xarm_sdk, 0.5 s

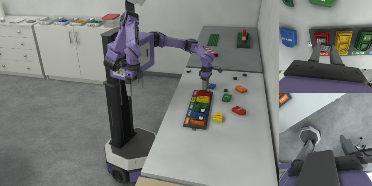R 372 -445 1069, 0 0 -100, 0 -100 0, 94. L 548 134 862, -1 0 -100, 5 -100 0, 33. Base. Camera 1151 -1521 1778, -50 72 -48, 83 55 -5
right.set_servo_cartesian([372.2, -444.8, 1069.1, 179.9, -0.1, 0.1])
right.set_gripper_position(850)
left.set_servo_cartesian([547.9, 134.0, 862.1, -179.8, 0.6, 3.1])
left.set_gripper_position(297)
base.move(0.0, 0.0, 0.0)

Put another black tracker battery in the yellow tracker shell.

right.set_servo_cartesian([371.9, -444.8, 1069.1, 180.0, 0.0, 0.1])
left.set_servo_cartesian([580.9, 67.9, 844.4, -179.9, 0.0, 15.5])
left.set_gripper_position(0)
